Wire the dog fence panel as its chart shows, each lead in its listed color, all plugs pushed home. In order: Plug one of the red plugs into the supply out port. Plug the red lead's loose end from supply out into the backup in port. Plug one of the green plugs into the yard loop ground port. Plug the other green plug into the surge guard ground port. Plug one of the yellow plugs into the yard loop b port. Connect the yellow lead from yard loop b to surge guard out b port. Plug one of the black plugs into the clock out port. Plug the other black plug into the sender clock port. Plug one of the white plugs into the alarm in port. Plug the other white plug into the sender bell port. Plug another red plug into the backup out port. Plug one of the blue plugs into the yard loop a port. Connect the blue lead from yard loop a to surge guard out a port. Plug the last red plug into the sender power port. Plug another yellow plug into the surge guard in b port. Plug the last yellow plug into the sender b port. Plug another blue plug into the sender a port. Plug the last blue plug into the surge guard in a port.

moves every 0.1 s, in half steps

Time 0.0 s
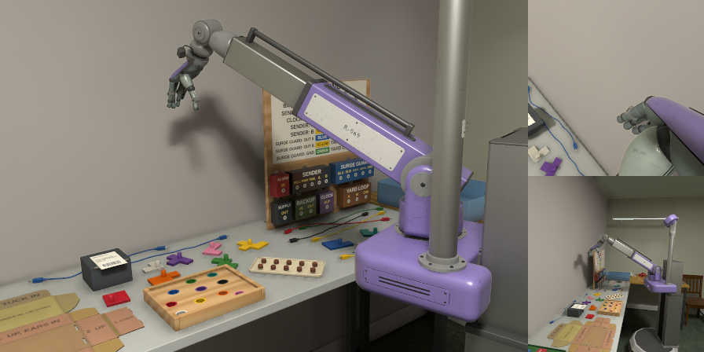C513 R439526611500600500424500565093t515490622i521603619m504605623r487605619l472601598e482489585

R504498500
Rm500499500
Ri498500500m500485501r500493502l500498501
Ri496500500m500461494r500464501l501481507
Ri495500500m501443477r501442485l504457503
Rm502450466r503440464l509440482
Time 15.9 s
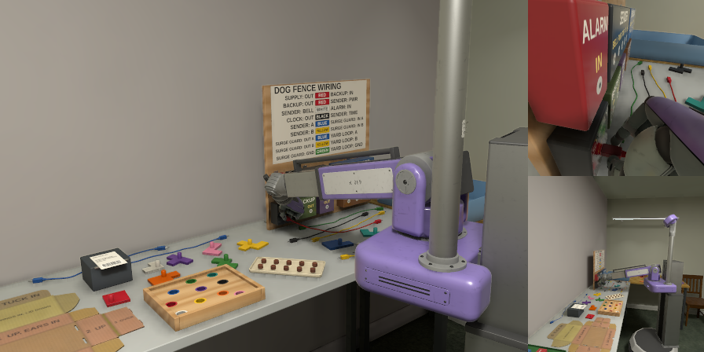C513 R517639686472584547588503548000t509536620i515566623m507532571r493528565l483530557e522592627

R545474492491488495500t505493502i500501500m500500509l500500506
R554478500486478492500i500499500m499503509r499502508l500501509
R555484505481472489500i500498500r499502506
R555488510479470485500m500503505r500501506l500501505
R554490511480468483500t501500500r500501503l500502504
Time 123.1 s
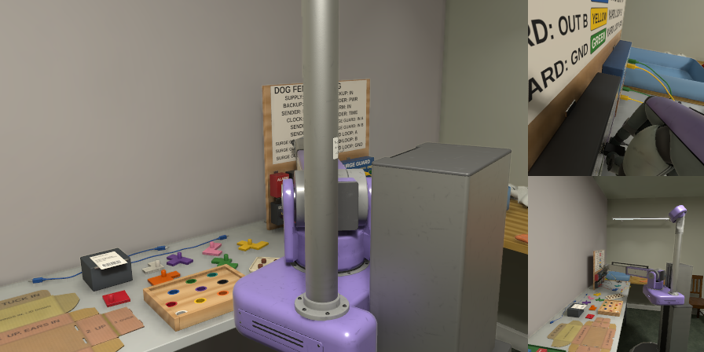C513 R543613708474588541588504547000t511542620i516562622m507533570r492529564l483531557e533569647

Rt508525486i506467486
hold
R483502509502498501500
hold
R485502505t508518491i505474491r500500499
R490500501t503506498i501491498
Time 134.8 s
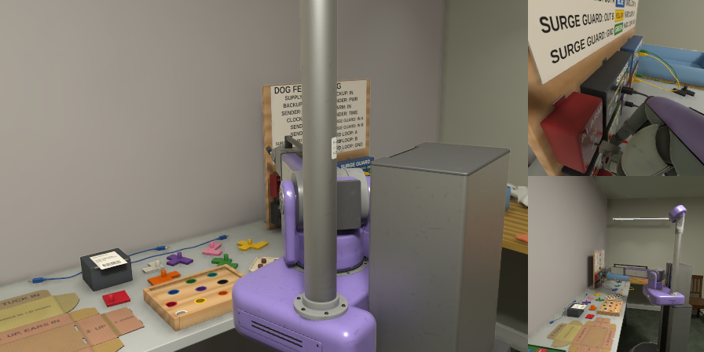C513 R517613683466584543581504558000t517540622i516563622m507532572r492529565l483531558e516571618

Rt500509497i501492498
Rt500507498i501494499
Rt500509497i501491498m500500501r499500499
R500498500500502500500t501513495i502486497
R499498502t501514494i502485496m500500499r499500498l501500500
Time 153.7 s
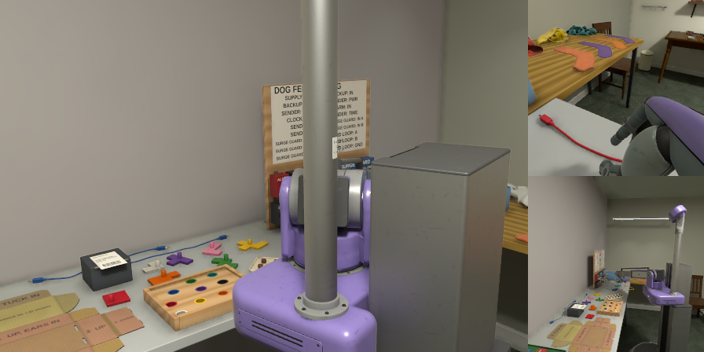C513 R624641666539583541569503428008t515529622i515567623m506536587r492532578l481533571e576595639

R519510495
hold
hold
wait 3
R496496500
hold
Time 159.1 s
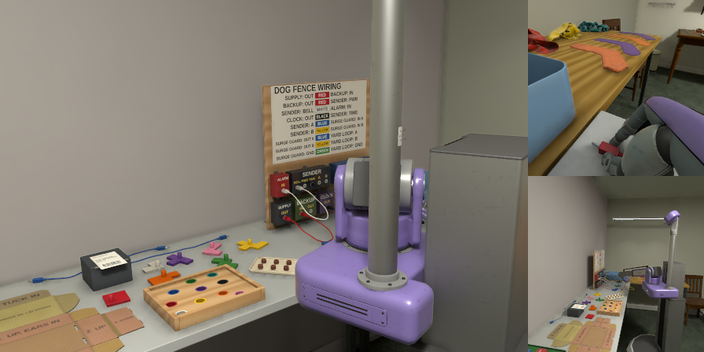C513 R661652686539583540569503427000t516538622i516561622m506533578r492529570l484530561e612606661

R498488499m500499496r500499496
R496478502
R485468517m500500497r500500497l501501499
R472458535
R457444549500498500500
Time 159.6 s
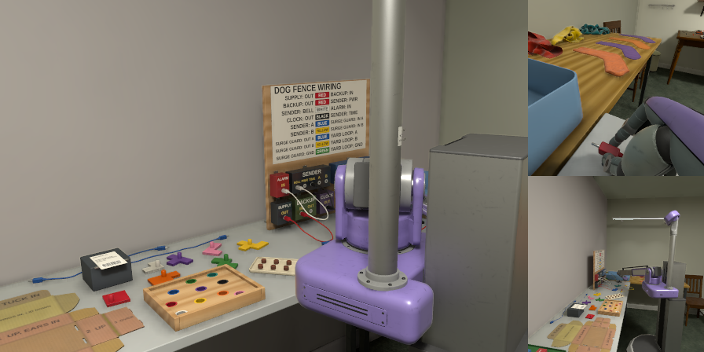C513 R657645691539583540569503427000t516538622i516561622m507532574r492529567l483531559e610601664

R447430554500494500500
R439418552502484501500
R437416546502472501500
R438414537503462502500
R439412528503460502500t502509496i501492498m500500499r499500497
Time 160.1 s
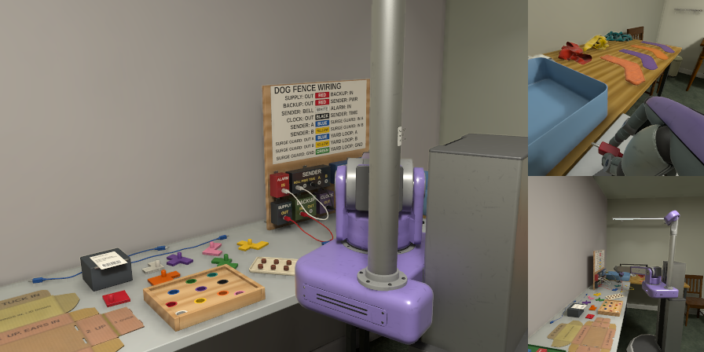C513 R642625703529583548582504443000t516538622i516561622m507532573r492529567l483531559e598584668

R436414522502458504500t502511496i501491498m500500498l500500499
R434416516502458504500t502509497i501492498m500500497r500500497
R430420512502458504500t501510497i501490498
R426424507503460502500t502512495i502489497r500500498
R422426502502458504500t501511496i501491498l501500500
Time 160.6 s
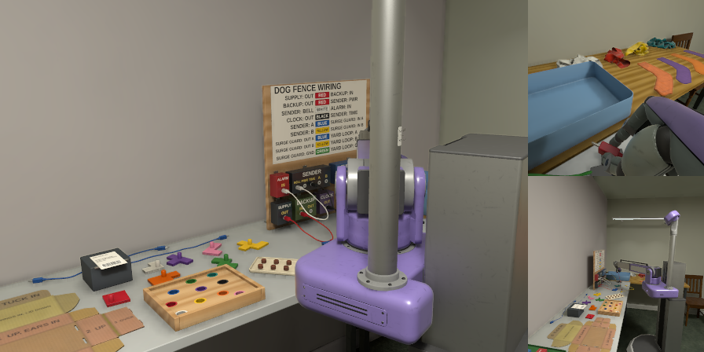C513 R623606707508583556597507475000t516538622i516561622m507533570r492529565l483531557e588566659

R421428499502458504500t502512495i502489497
R417432495502458504500t502513495i502486496
R414436492501458503500t502514494i502485496
R411440489500458504500t502515494i502484496
R410446486500460504500
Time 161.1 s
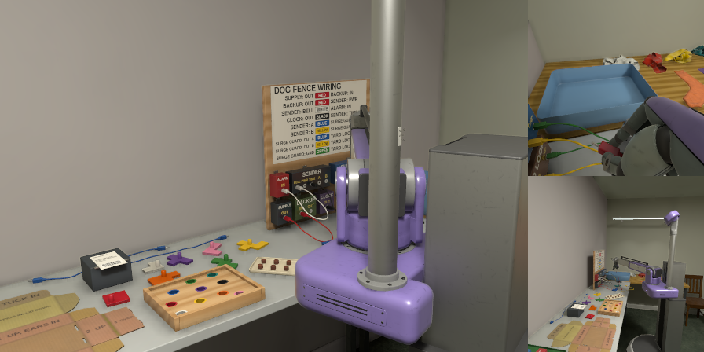C513 R602590706485582555599510511000t516538622i516560622m507533570r492528564l483531557e579551648

R405456483501458505500
R402468481500458504500
R401482478500458504500
R401498475500460504500
R401518471500460504500
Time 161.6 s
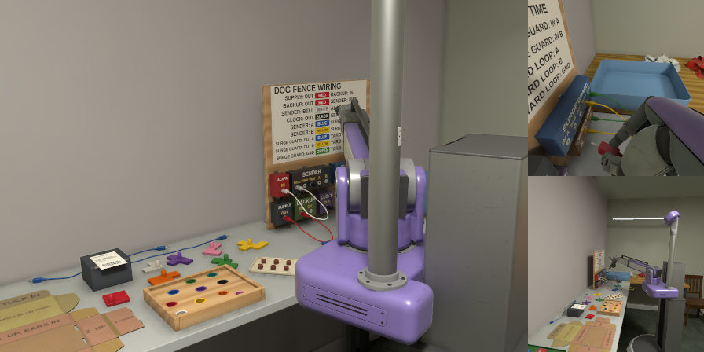C513 R576585700465582546589513544000t516538622i516560622m507533570r492528564l483531557e570545638

R402534469498460503500
R406550469498466503500
R409562469498474503500
R415572470
R420582473499494502500
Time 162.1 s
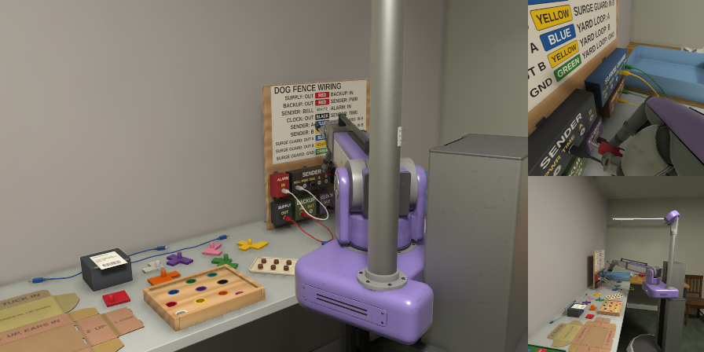C513 R553600693455581536577515562000t516538622i516560622m507533570r492528564l483531557e559556630

R434592481t502514494i502488496
R450602491t502509496i501493498
R472608504t502511496i501490498
R492612514t502512496i502487497
R508604521t501513495i502485496
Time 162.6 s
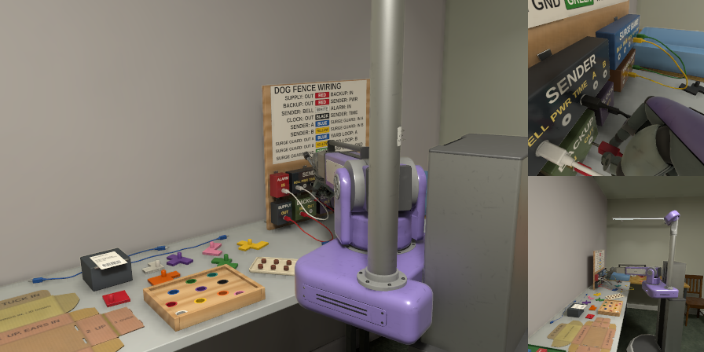C513 R544626693454581536576516563000t517538622i516560622m507533570r492528564l483531557e550578630

R518590525t501517493i503483495
R523570523t501518493
R523550521
R514526511
Rt501513495i501488497
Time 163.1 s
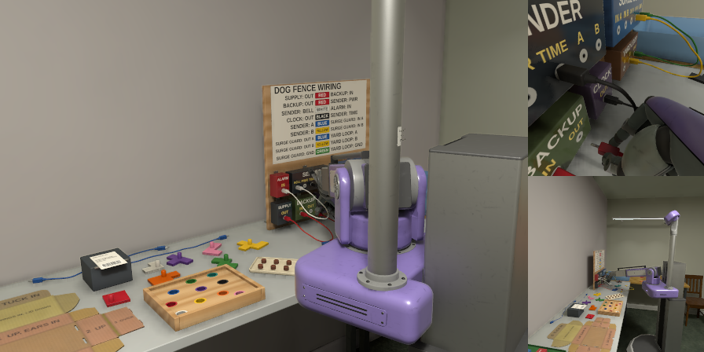C513 R549640698454581536576516563000t515538622i517561622m507533570r492528564l483531557e554592635

Rt500509497i500492498
Rm500500501l500500501
Rr500501499l500500502
Rm500500502
hold
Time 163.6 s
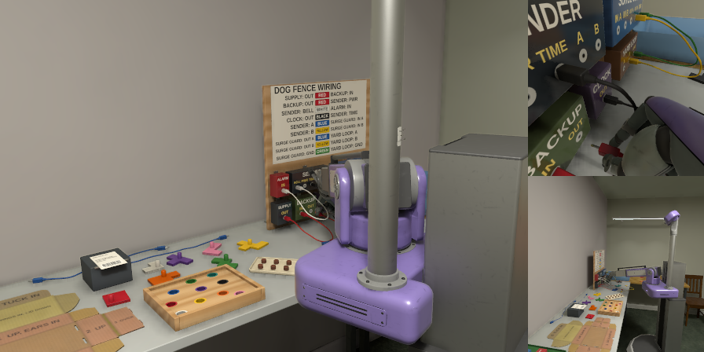C513 R549640698454581536576516563000t514537622i516560622m507532572r492529564l483531558e554592635

R503498499
hold
hold
hold
R497500505500504500500
R493500512500506500500
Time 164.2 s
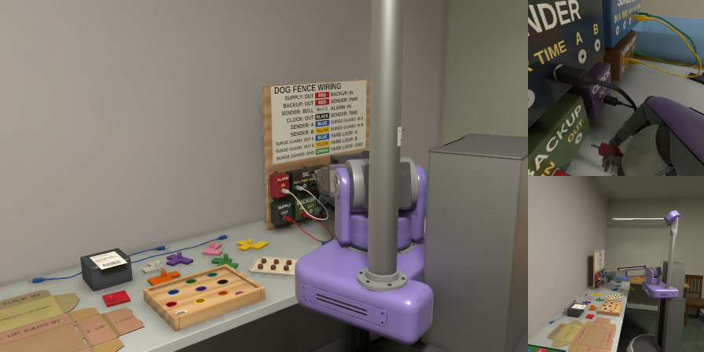C513 R549640699455581536577516562000t514537622i516560622m507532572r492529564l483531558e554592636

R489500514498508499500
R489498514498508499500
R491498511
R494498510
R494498510
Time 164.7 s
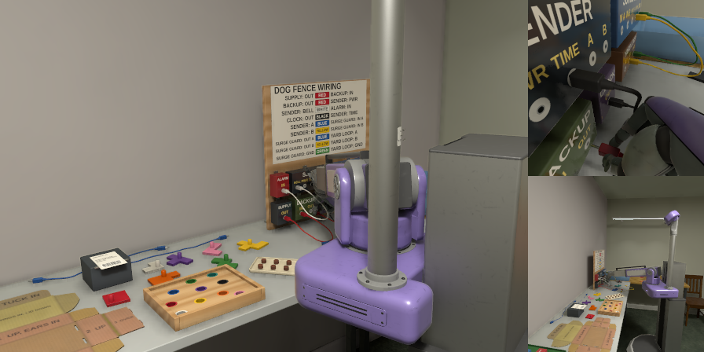C513 R546640702456582537580516558000t514537622i516560622m507532572r492529564l483531558e550592640

R492498509
R491498507500502500500
R491500507500504500500
R495500504500504500500
hold
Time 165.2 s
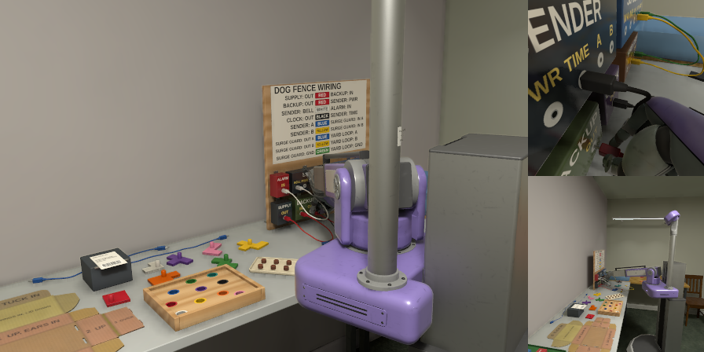C513 R545640704457582538581516556000t514537622i516560622m507532572r492529564l483531558e548592642

Rt502511496i501491498l501500501
Rt503513495i502489497m500500499l501500500
Rt503515495i502487497m500500498
R497498501t504522490i504479493m500500499l501500501
Rt506531483i506469486
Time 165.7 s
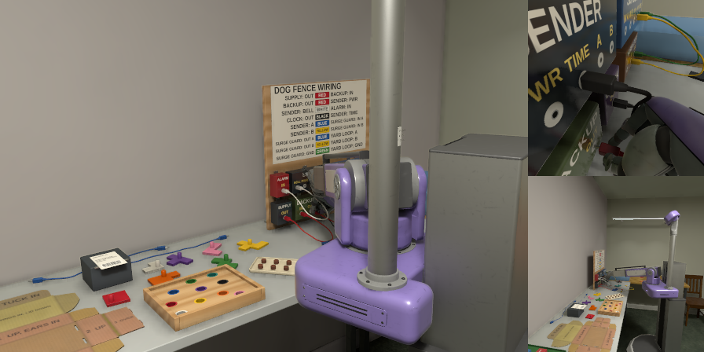C513 R545640704457582538581516556000t514539622i519561622m507533571r492529564l483531558e548592642

R496498502500502500500t506532482i505467485l501500500
R496500502m500500499
R493500503500504500500t505528485i505471488r499500498
R490500505500506500500t506530484i506469487
R486500508500508500500t506531482i506467485
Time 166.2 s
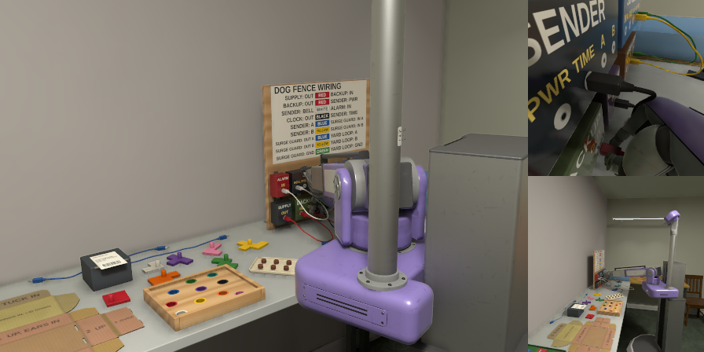C513 R544640705459582540583516554000t513540622i516561622m507533570r492529564l483531557e546592643

R485500510502508501500
R483500509502508501500
R480502509500508500500
R478502510500506500500
R477502512500504500500
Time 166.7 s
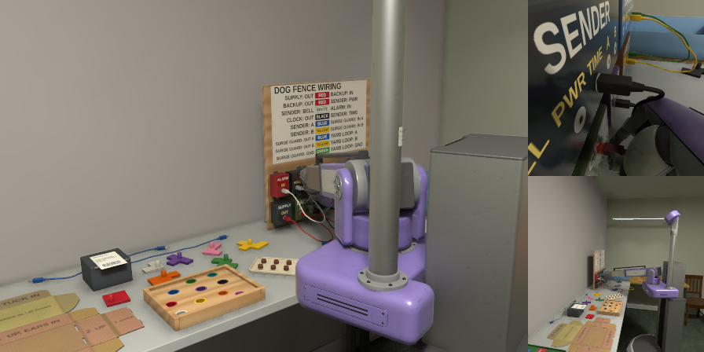C513 R542640706462582543587516547000t509543620i516563622m507533570r492529564l483531557e542592644

R478502513
hold
R483504509
hold
hold
R492504502t511522489i506466487m500500501r499500500l500500501
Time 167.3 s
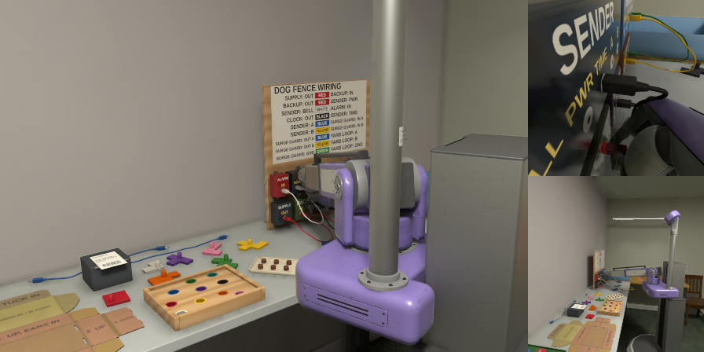C513 R541640707463582543587516546000t507544619i516564623m506533570r492529564l483531557e540592645

R499502497t510508496i503479494m500501507r500500503l500501504
R499502497t507491502i500496499m500502512r499501511l500501510
R499502497t506486503i499502500m500503513r500501508l500501508
Rt505486502m500501506
R500498496t502491501i500501500m500501503r500501503l500501502
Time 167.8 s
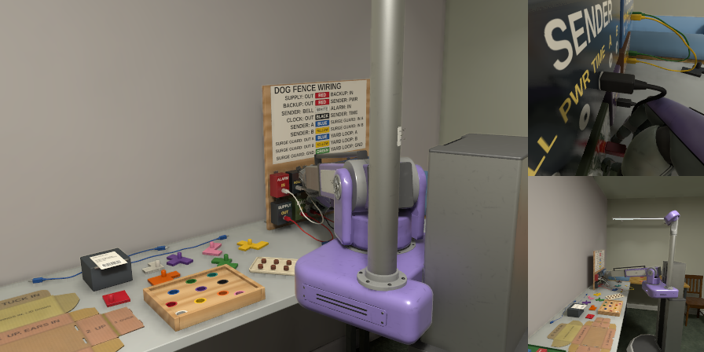C513 R541640706462582543587516547005t514531621i515567623m507535582r492530573l482532566e541592644

R502490492m500501503l500501502
R506482490t501497501i500499500r500501503l500501502
R514478480t500499501i500498500m500501503r500501503l500500504
R520478470t500501500
R529480459
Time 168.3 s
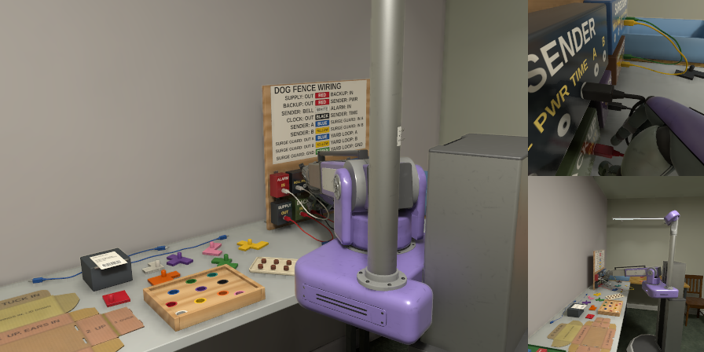C513 R545636702462582543587516547008t515528622i515566623m507536586r492531578l482532570e544589641

R538484448
R544486438
R550488432
R551488430
R548486431
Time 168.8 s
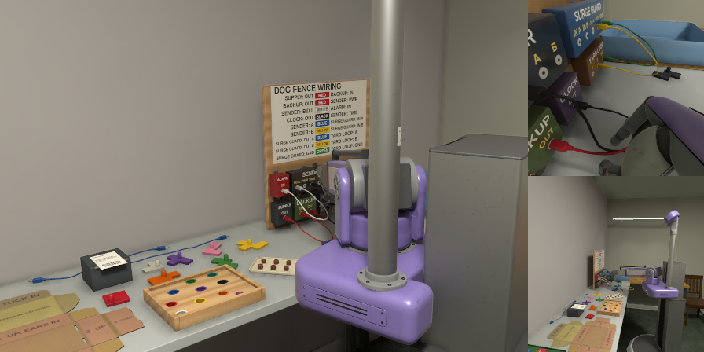C513 R556633686462582543587516547008t515529622i515566623m507536587r492532578l482532570e553586625

R529468448
R505448464500498500500
R475432468500494500500
R448426462501488498500
R425432457501484498500
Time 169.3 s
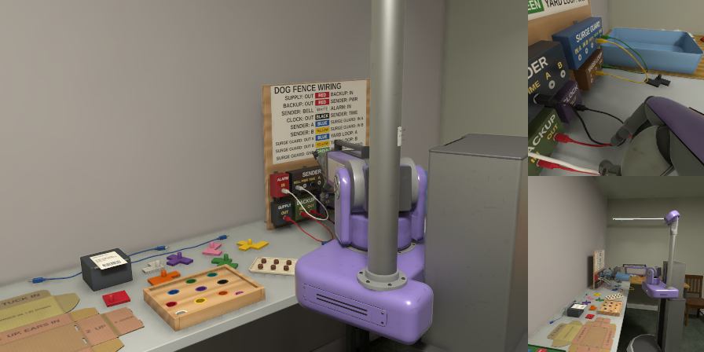C513 R552619676460582542584515552008t515529622i515566623m507536587r492532578l482532570e553575614

R412444456503480499500
R404456459503478499500
R401464459503476499500
R396470459502478501500
R396476459502478501500
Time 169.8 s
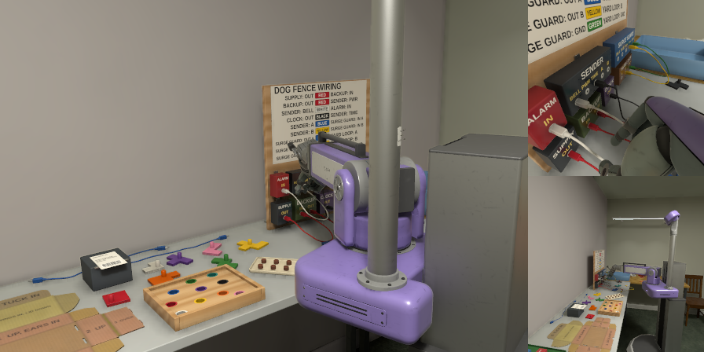C513 R527609665454581535574513566008t515529622i515566623m507536587r492532578l482532570e539567603

R394480460502478501500
R394482462502476501500
R394486462502476501500
R392490463502476501500
R392492463503478499500
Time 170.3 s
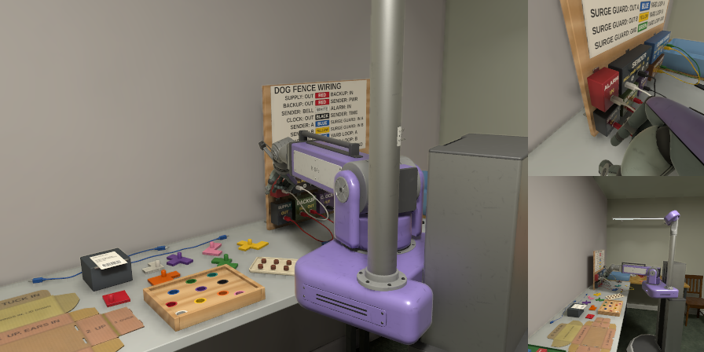C513 R500606655448581527560511579008t515529622i515566623m507536587r492532578l482532570e524564595

R392494463503478499500
R392496463502478501500
R392498466503478502500
R391502465503478502500
R391504465502476501500
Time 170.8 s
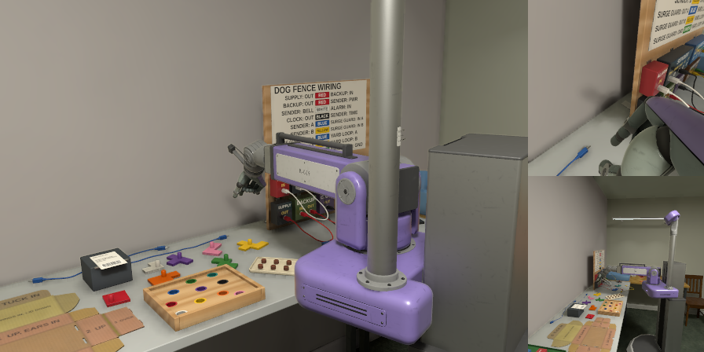C513 R473605646444581520544509589008t515529622i515566623m507536587r492532578l482532570e507564589

R391506465502476501500
R392506466501478503500
R395508465501478503500
R392510466502478501500
R392512466503478502500
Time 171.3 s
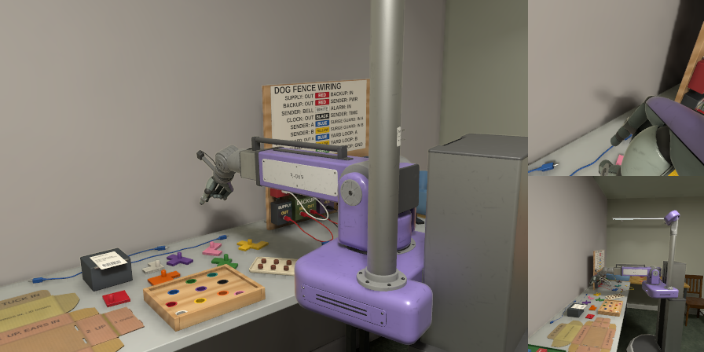C513 R445608637441580510526507596008t515529622i515566623m507536587r492532578l482532570e489566586

R392514466503478502500
R394516467502478501500
R402516469502478501500
R437510481501486503500
R476502493
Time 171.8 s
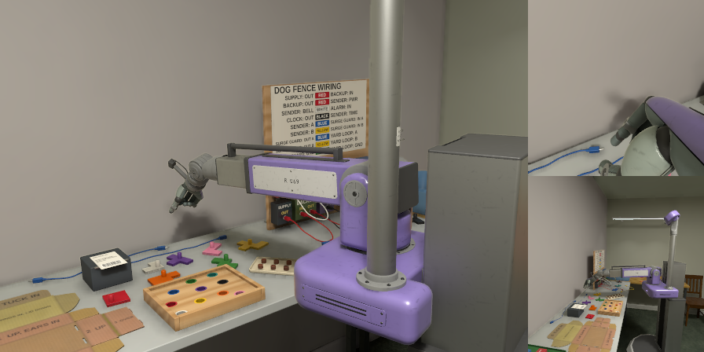C513 R423611630440580502511506599008t515529622i515566623m507536587r492532578l482532570e472570584

hold
hold
hold
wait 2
R504498500
R506498501
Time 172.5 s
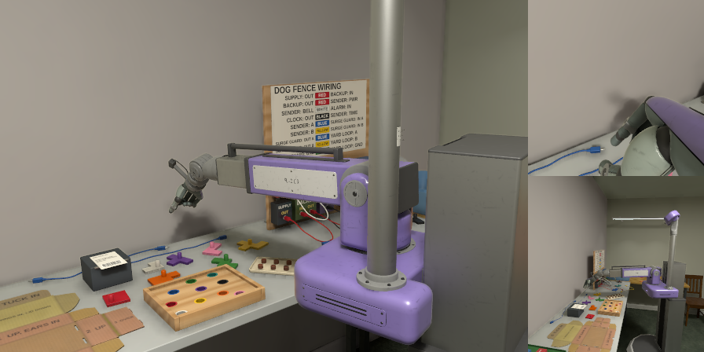C513 R423611630439580502511506599008t515529622i515566623m507536587r492532578l482532570e472570584

hold
hold
hold
B501504500
B504514500
R498500499 B507528500
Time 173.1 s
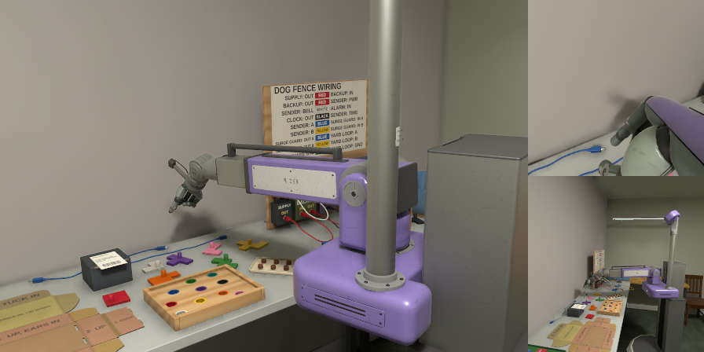C513 R422611629439579502511506599008t515529622i515566623m507536587r492532578l482532570e470570583

B510541500
B513550500
B514554500
B513552500
B512545499
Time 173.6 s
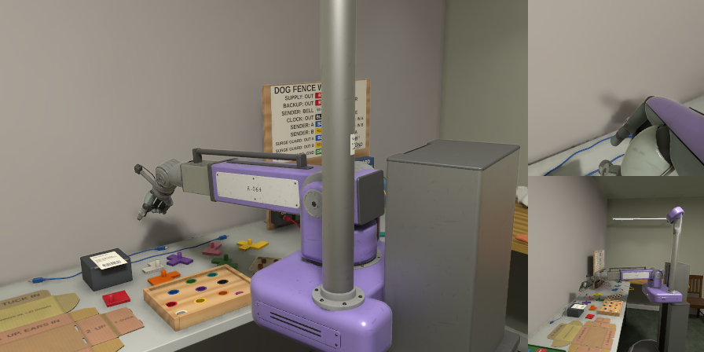C513 R399611612439580502511506599008t515529622i515566623m507536587r492532578l482532570e448571567

B509534499
B505520500
hold
hold
hold
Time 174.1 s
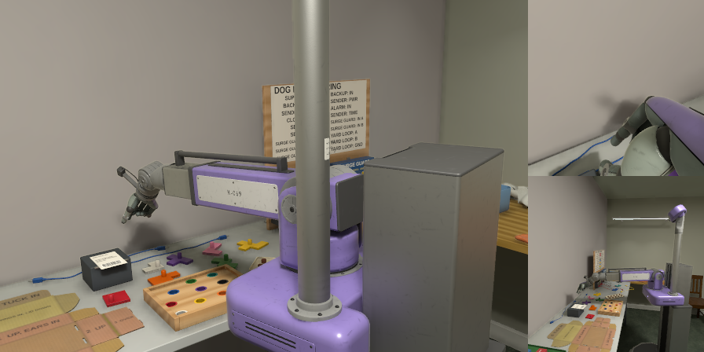C513 R391611607439579502511506599008t515529622i515566623m507536587r492532578l482532570e441570561

R499498497
hold
hold
hold
R459508487500490500500
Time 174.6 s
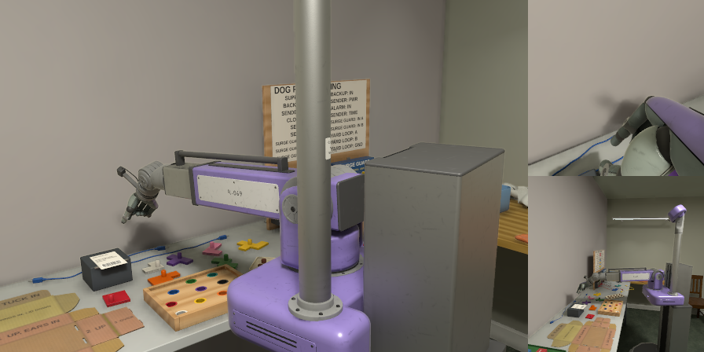C513 R391611607439580502511506599008t515529622i515566623m507536587r492532578l482532570e440570561

R416518473502482501500
R392526466502478501500
R392528466502478501500
R392530466503478502500
R394534467503478502500
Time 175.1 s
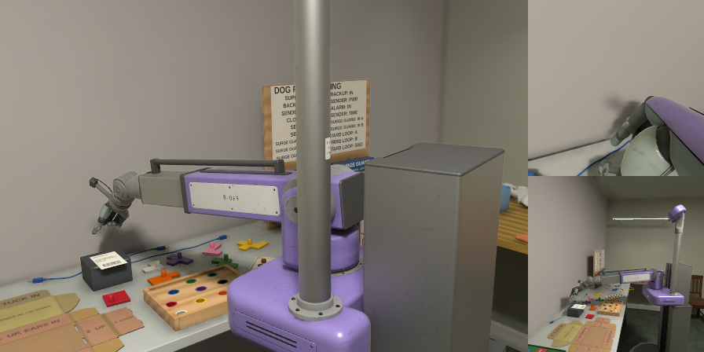C513 R367618599440579493494504600008t515529622i515566623m507536587r492532578l482532570e422576560

R397540466501478503500
R398544467501478503500
R401548466501482503500
R406554467501486503500
R416558468
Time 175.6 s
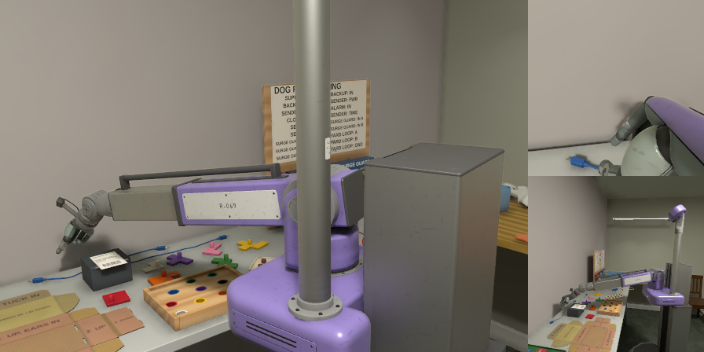C513 R341630590441579484478503598008t515529622i515566623m507536587r492532578l482532570e401587559

R429558474
R447550480
R463540485
R482522491
R495506497
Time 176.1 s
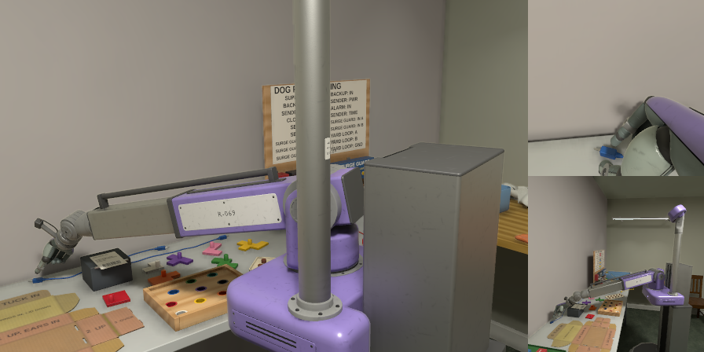C513 R328642586441579483477503597008t515529622i515566623m507536587r492532578l482532570e389598556

hold
hold
R493508512500496500500
R484522523
R482536526502496501500
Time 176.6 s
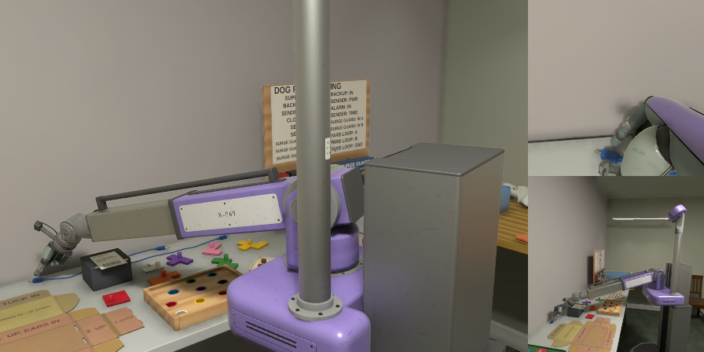C513 R326645588441579482475503597008t515529622i515566623m507536587r492532578l482532570e388600559

R488542521502496501500
R496536511
R501526505
R503514502
hold
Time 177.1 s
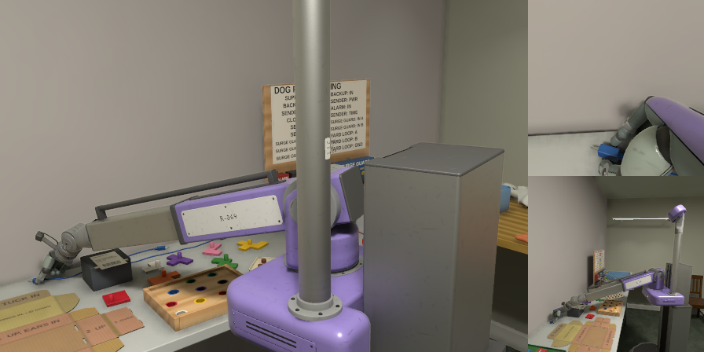C513 R324652591441579482474502596008t516529622i515566623m507536587r492532578l482532570e386608562

hold
Rt499503500i501496499
Rt499504500i501495499
Rt499504500i500498500
Rt499504500i500503501
Rt499504500i500502500
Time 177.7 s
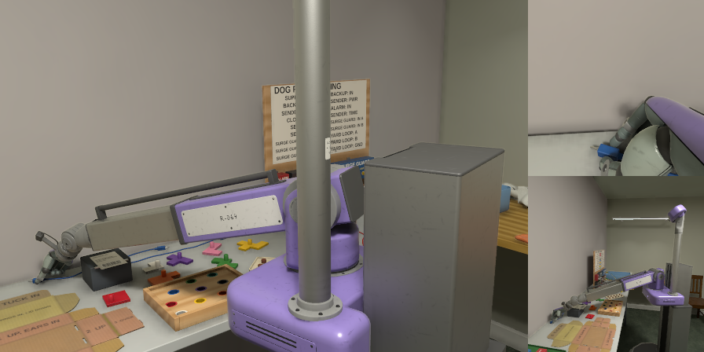C513 R324652591441579482474502596002t516533622i516564622m507536587r492532578l482532570e386608562

Rt499504500i500498500
Rt499504500i500499500
Rt498504500i499501500
Rt498505500i500499500
Ri500496499
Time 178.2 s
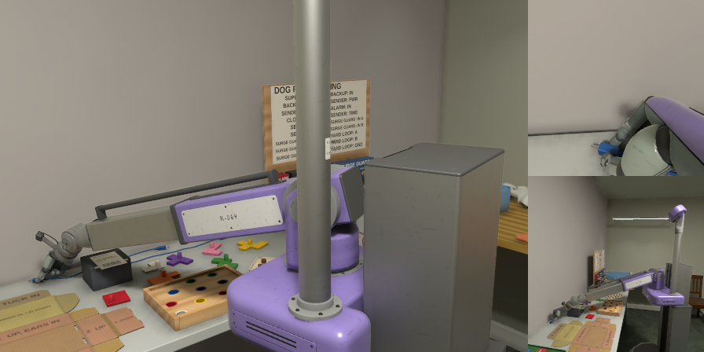C513 R325652591441579482474502596000t517537623i516563622m507536587r492532578l482532570e386608562

Rt499501499i501495499
Rt499506497i501495499m500500499r500500499
Rt500513495i502490498m500498496r500499496l501499497
Rt500516493i502486496l502499496
Rt500510496i501491498m500498496r500499496
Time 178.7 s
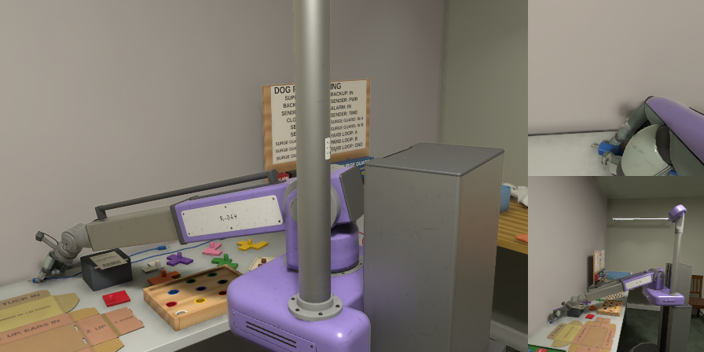C513 R324652591441579482474502596000t517539622i516562622m507535583r492531575l483531567e386608562

Rt499506498i500493499m500498496r500499496l502500496
Rm500498496r500499496l501499496
Rm500499496r500499496l501499496
Rm500499496r500499496l501500497
R503496499m500499496r500499496
R503488499m500499496r500499496l500501498
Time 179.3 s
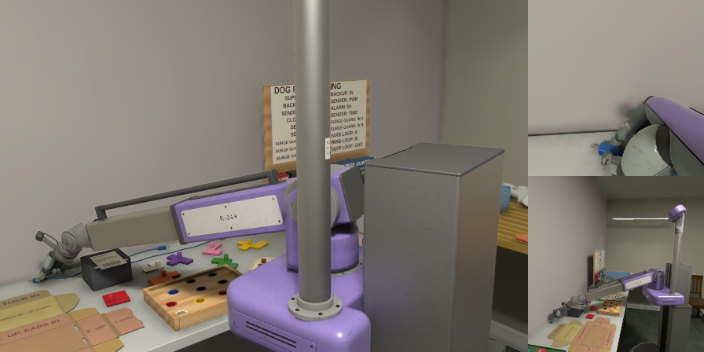C513 R324652591441579482474502596000t516538622i516562622m507533577r492529570l484531561e386608562

R503476499
R511456502t501508497i501494499m500500497r500500497
R520438505
R531416511
R540402519
